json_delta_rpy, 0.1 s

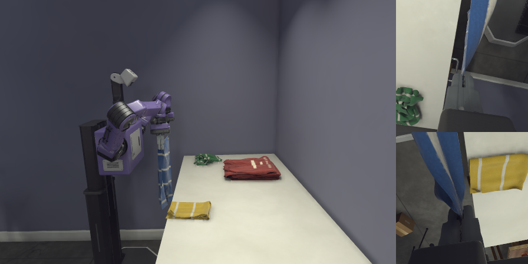R 307 -151 1098, 6 -26 -96, 100 3 6, 6. L 302 117 1120, 6 0 -100, -100 -2 -6, 2. Base. Camera 559 -1463 1456, -4 98 -21, 100 4 -3

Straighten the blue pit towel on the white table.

{"right": {"position": {"x": 12.8, "y": 0.3, "z": -5.6}, "grip": 0.02}, "left": {"position": {"x": 12.5, "y": 0.4, "z": -5.6}, "grip": 0.00}}
